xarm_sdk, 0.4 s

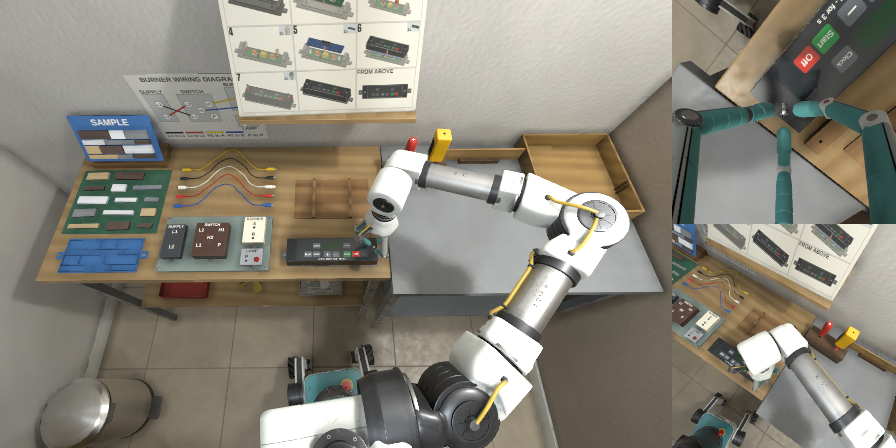R 449 -179 67, 0 0 -100, 100 7 0, 21, tips 0 -17 199, 15 9 200, -14 8 199. Camera 105 -17 953, 43 -6 -90, -15 -99 0
arm.set_servo_cartesian([448.7, -179.1, 66.9, -179.9, -0.1, 94.2])
arm.set_gripper_position(103)
arm.move_thumb(0.0, -17.0, 199.5)
arm.move_index(15.0, 8.7, 199.8)
arm.move_middle(-14.3, 8.4, 199.3)

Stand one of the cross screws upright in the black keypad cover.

arm.set_servo_cartesian([450.6, -181.3, 57.7, -179.9, 0.0, 94.2])
arm.move_thumb(0.0, -17.1, 199.5)
arm.move_index(15.1, 8.6, 199.7)
arm.move_middle(-14.4, 8.5, 199.3)
